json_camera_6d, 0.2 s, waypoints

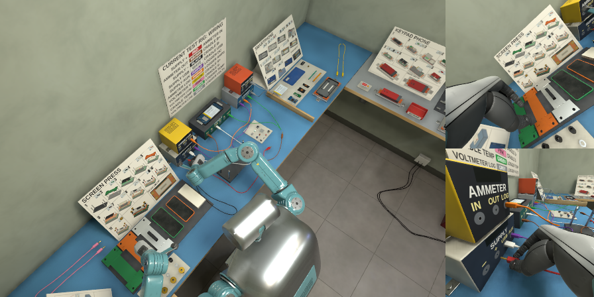R -169 68 1648, -49 7 87, 63 -65 41, 1, tips 16 35 125, 17 56 127, 6 45 63. L -293 419 1215, 2 51 86, 81 49 -31, 11, tips 15 -28 124, 15 -65 126, 6 -43 74. Base. Camera 1474, -1 -53 -85
{"right": {"position": [-0.169, 0.068, 1.648], "rotation": [-0.595, -0.753, -0.279, 0.634, -0.654, 0.412], "gripper": 0.001, "thumb": [0.016, 0.035, 0.125], "index": [0.017, 0.056, 0.127], "middle": [0.006, 0.045, 0.063]}, "left": {"position": [-0.293, 0.419, 1.215], "rotation": [0.581, -0.708, 0.401, 0.813, 0.491, -0.312], "gripper": 0.011, "thumb": [0.015, -0.028, 0.124], "index": [0.015, -0.065, 0.126], "middle": [0.006, -0.043, 0.074]}, "base": [0.000, 0.000, 0.000]}

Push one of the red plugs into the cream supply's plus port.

{"right": {"position": [-0.168, 0.067, 1.650], "rotation": [-0.597, -0.757, -0.265, 0.641, -0.649, 0.410], "gripper": 0.000, "thumb": [0.017, 0.044, 0.122], "index": [0.018, 0.045, 0.123], "middle": [0.006, 0.045, 0.063]}, "left": {"position": [-0.294, 0.419, 1.215], "rotation": [0.581, -0.708, 0.401, 0.813, 0.491, -0.312], "gripper": 0.011, "thumb": [0.016, -0.028, 0.124], "index": [0.015, -0.066, 0.125], "middle": [0.006, -0.044, 0.074]}, "base": [0.000, 0.000, 0.000]}
